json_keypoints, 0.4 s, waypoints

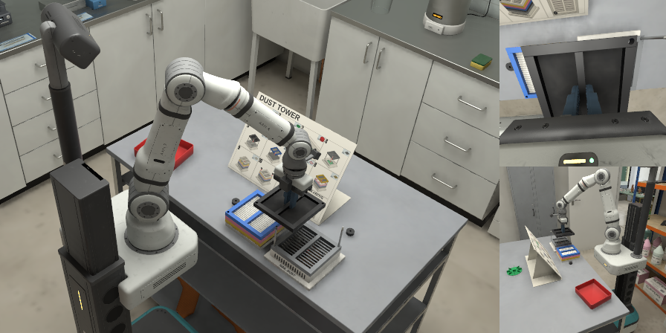R 383 -267 1037, 0 0 -100, 2 -100 0, 11. Base. Camera -685 -1038 2283, 57 50 -65, 70 -72 6
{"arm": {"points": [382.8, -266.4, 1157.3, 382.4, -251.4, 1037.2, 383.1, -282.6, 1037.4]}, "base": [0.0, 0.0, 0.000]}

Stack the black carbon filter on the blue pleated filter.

{"arm": {"points": [377.9, -175.5, 1137.3, 376.7, -160.9, 1017.4, 377.3, -189.1, 1017.2]}, "base": [0.1, 0.0, 0.000]}
